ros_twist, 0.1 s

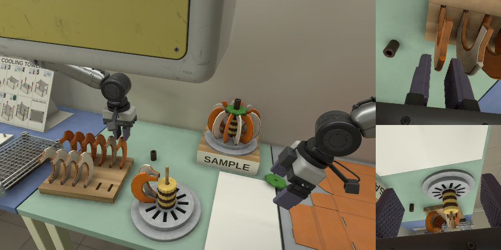R 181 -312 196, 0 34 -94, -100 0 0, 94. L 314 184 144, 0 0 -100, -14 99 0, 20. Base. Camera -245 -170 577, 84 19 -52, 25 -97 6

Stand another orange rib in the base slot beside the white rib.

right_twist: {linear: {x: 0.000, y: 0.000, z: 0.000}, angular: {x: 0.00, y: 0.00, z: 0.00}}
right_gripper: {position: 0.094}
left_twist: {linear: {x: 0.002, y: 0.000, z: -0.077}, angular: {x: 0.00, y: 0.00, z: 0.00}}
left_gripper: {position: 0.020}
cmd_vel: {linear: {x: 0.000, y: 0.000}, angular: {z: 0.00}}
